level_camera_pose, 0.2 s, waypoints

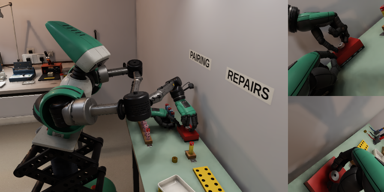R 210 550 918, 0 100 -2, 54 -2 -84, 30, tips 16 24 124, 24 69 125, 7 70 125, -10 40 66, -21 39 59. L 114 587 963, 41 91 -1, -91 41 -2, 0, tips 33 -78 95, 29 -110 121, 5 -40 64, -10 -38 59, -22 -38 54. Base. Camera 1402, 0 39 92, 100 1 0
R552638479500600498554498416030t500500500i500500500m500500500r500500500l500500500 L528647491541591499409541498000t500500500i500500500m500500500r500500500l500500500 B500500500

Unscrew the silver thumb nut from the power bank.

R553638480500600498553499416024t499505500i500496500m500495500 L528648491538592500408538499000i500510503m500499500
